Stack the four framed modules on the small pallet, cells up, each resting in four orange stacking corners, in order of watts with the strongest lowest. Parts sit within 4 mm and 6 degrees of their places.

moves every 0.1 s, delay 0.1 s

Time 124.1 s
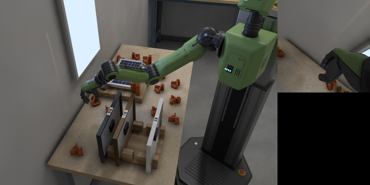C540 R444704485499600505402498520024t515527624i524566625m507566625r490540566e520690519

R496521535508504498500
R497531540509504497500
R497536542509504497500
R494526543509504497500
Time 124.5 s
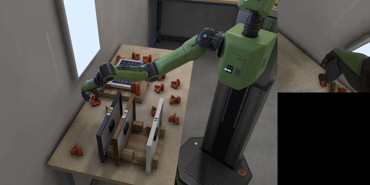C540 R442713499503599516403499524024t515527624i524566625m507566625r490540566e521691527

R491512541508504498500
R491505532506503499500
R493505522504502499500
R497504512
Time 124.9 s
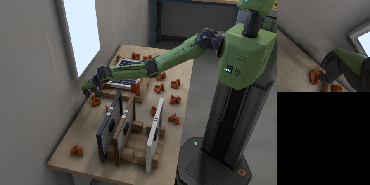C540 R439721517508596527404499530024t515527624i524566625m507566625r490540566e521690535

R499501504
hold
hold
hold
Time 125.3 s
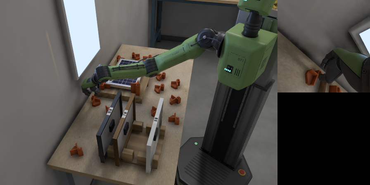C540 R438722520509596528405500530024t515527624i524566625m507566625r490540566e521689535

hold
hold
hold
R500500499
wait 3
R500510498499500500500
R500521496498499500500
R501525496498499500500
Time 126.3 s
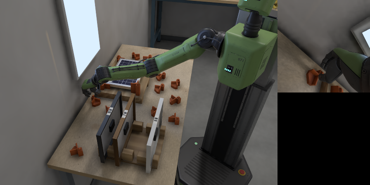C540 R438725519508596527405500530024t515527624i524566625m507566625r490540566e521690535

R501523499
R500514500
R500505500
hold
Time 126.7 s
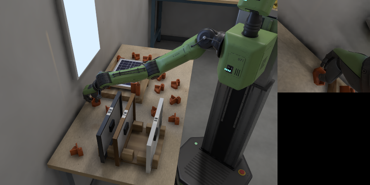C540 R438733519508596526404501529024t515527624i524566625m507566625r490540566e523692535

hold
R500501500t500503500i500496500m500495500
R500502500500500501500t500504500i500495500
Ri500495500m500494500
R500501500t500503501i500494500m500494500
